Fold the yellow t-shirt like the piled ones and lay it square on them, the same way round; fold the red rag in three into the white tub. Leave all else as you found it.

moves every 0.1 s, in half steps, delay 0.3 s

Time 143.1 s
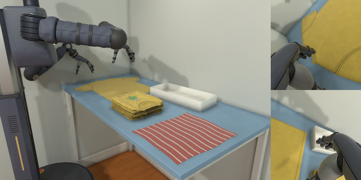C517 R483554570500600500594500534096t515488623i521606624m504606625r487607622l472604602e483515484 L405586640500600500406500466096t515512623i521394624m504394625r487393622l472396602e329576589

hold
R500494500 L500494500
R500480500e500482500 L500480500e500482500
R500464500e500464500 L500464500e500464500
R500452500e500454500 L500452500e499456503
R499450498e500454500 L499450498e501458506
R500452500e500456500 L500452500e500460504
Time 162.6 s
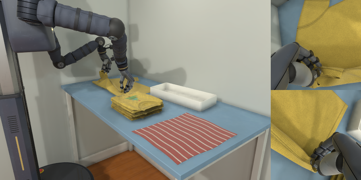C517 R482599561466591477576541551000t516545622i519557626m504555625r488550622l472552609e480505488 L445586633475591467446459427000t516454621i522441625m504445624r488448622l472446609e371561608

R506506506493500511500 L523524514491530508500
R505508504492500510500 L519526512492530510500
R505506504493500511500 L517528508493530511500
R505506504493500511500 L516528507493530511500
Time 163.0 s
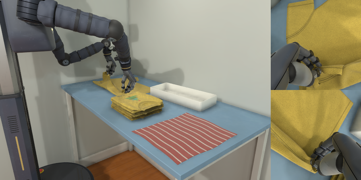C517 R483600562458587472572550549000t516545622i519557626m504555625r488550622l472552609e479507492 L450590636462587468434450444000t516454621i522441625m504445624r488448622l472446609e378557614

R507508503491500512500 L513530506493530511500
R504508502491500512500 L511532503495530510500
R504510502493500511500 L508532502496530512500
R501510502492500510500 L504530500496528512500
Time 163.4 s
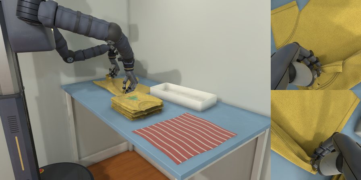C517 R484601563451581467567559546000t516545622i519557626m504555625r488550622l472552609e477510496 L453596638447581473428441464000t516454621i522441625m504445624r488448622l472446609e386553618

R500504500494500506500 L503518498498518508500
hold
hold
Li497518494
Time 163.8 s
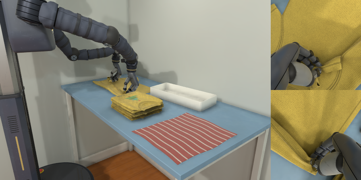C517 R484603564445574463562567542000t516545622i519558626m504555625r488550622l472552609e473514502 L455603639435574483428433481000t516454621i522441625m504445624r488448622l472446609e393550619

hold
Li498518493
R504500502 L504500502t503479489i500519492m501506498
R508500505 L508500505r500501500
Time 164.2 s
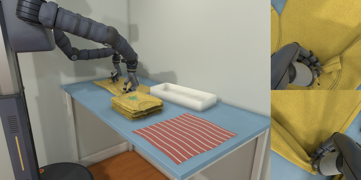C517 R484603563445574462561567542000t516545622i519558626m504555625r488550622l472552609e473514503 L455603639435574484428433482000t516454621i521441626m504445624r488448622l472446609e394549619

R510500508 L511500507
R512500509 L512500509t502478489l500501500
R514500510e486512516 L512500509
R512500509e486514516 L512498509
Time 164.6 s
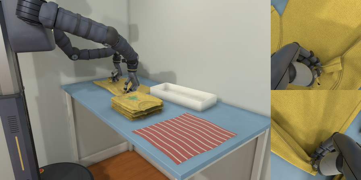C517 R485603564445574463562567542000t516545622i519558626m504555625r488550622l472552609e472514504 L456603639435574484428433482000t517454621i523442626m504446624r488448622l472446609e395549619

R510500505e489512512 L511498507
Rt503523488e494508506 Lt501479490i496518493
R502498499t501514494i501488495m500496498r500503500l500503500 L501498502t500488495i497513496m500503499r500498500l500497500
R499496498t500498500i501498498m500503500r500507500l500505500 L497498499t499505501i498503498m500496500r500492500l500493500
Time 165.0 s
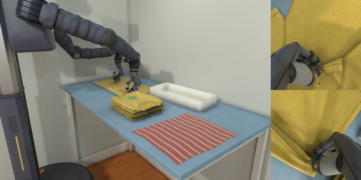C517 R488603566445574462561567542000t516545622i519558626m504555625r488550622l472552609e469516507 L459603641435574484428433482000t517454622i524442626m504446624r488449622l472447609e398547620

R496496498t499488502i501504500m500507501l500508500e502506492 L494496499t499514503i499498499m500493501r500493499
R496496498t498487502r500508500l499508500e501510490 L494496499t498514503r500492500l500494500
R496496498t499485501i501507500m500507500r500508500l500509500e501508490 L496496500t499515502i499494500m500493501r500493500l500493500
R496496498t500493501i500504500m500504500r500507500l500507500e502504492 L497496499t500507500i500495500r500494501l500493500
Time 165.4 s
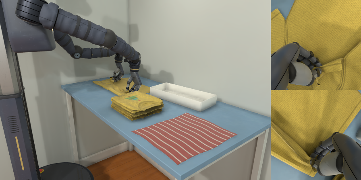C517 R489603566445574462562567542000t516543623i521558625m504556625r488554622l472556609e469517508 L459603641435574484428433482000t516456622i522442626m504444624r488444621l472442609e399546620

R496496498t500495500i500504500m500505500r500507500l501506500 L496496498t500505500i500495500m500496500r500494500l500493500
R496496498t500496500i500504500m500505500r500506500l501506500 L494496499t500503500i500496500m500497500l500495500
R496496498i500504500r500505500 L494496499t500504500i500496500m500496500r500496500l500496500
R498496497t500496500i500504500m500504500r500504500l500504500 L496496498t500504500i500496500m500495500r500496500l500496500
